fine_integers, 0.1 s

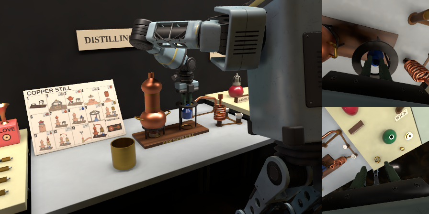R 483 -203 1126, -1 0 -100, 0 -100 0, 50. L 416 302 879, 0 0 -100, 33 -94 0, 20. Base. Camera -722 577 1257, 94 -12 -31, -14 -99 -4
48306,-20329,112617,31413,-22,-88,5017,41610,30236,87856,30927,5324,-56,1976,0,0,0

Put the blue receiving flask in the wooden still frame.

48297,-20319,112661,31416,-19,-73,5017,41660,30282,84767,30910,5301,-4,43,-9,11,-1
